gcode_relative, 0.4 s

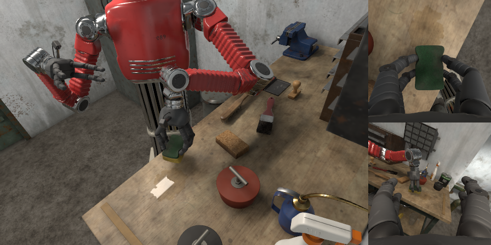R 401 -171 298, 52 85 -7, 80 -46 39, 126, tips 18 -74 147, 18 74 147, -18 74 147, -18 -74 147. L 526 98 75, 29 -12 -95, -39 -92 0, 47, tips 18 31 147, 18 -32 147, -18 -33 147, -18 33 147. Camera 1069 202 685, -73 -8 -68, 0 99 -12

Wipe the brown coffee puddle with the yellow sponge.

T2 G91 G1 X-55.5 Y57.8 Z-9.0 A0.1 B-0.1 C-8.6 S31.7
